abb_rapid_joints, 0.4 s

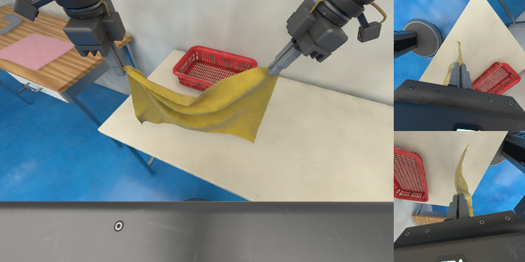R joints 133 43 -101 121 -66 35 88, 439 -187 1171, 8 35 -93, -100 -1 -9, 2. L joints 143 26 -113 118 -70 38 90, 438 187 1172, 9 0 -100, 100 1 9, 3. Torso joints 717. Base. Head 0 58. Camera 119 0 1398, 53 0 -85, 0 -100 0
T_ROB_R: MoveAbsJ [132.9,43.4,-100.7,121.2,-66.0,34.5,87.9], vmax, fine, tool0;
T_ROB_R: g_MoveTo 2.4;
T_ROB_L: MoveAbsJ [143.0,26.5,-112.8,118.5,-70.0,37.5,90.4], vmax, fine, tool0;
T_ROB_L: g_MoveTo 3.0;
Set_torso [716.8];
Set_base [0.0,0.0,0.0];
Set_head [0.0,58.0];

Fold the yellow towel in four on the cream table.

T_ROB_R: MoveAbsJ [132.9,43.7,-100.7,121.3,-66.0,34.5,87.7], vmax, fine, tool0;
T_ROB_R: g_MoveTo 1.9;
T_ROB_L: MoveAbsJ [143.0,26.2,-112.6,118.4,-70.0,37.6,90.5], vmax, fine, tool0;
T_ROB_L: g_MoveTo 0.9;
Set_base [0.0,0.0,-1.4];
